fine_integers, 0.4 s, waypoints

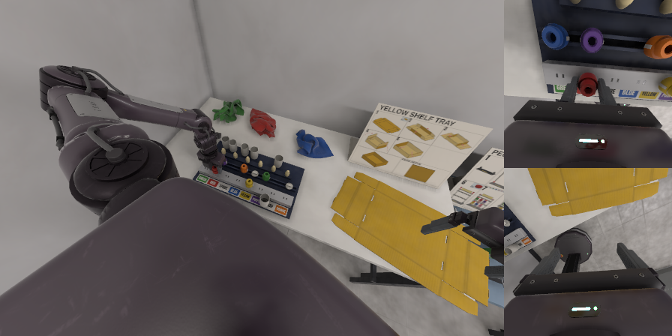R 452 -238 1140, 0 0 -100, 0 -100 0, 110. L 293 472 868, 0 0 -100, 36 -93 0, 37. Base. Head 44 57. Camera 105 50 1542, 39 38 -84, 69 -72 0
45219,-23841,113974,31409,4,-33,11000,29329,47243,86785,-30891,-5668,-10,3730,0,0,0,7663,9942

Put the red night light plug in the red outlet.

45219,-23828,113987,31418,-4,-13,11000,29278,47166,85838,-30907,-5554,2,2780,-22,33,2,7640,9941
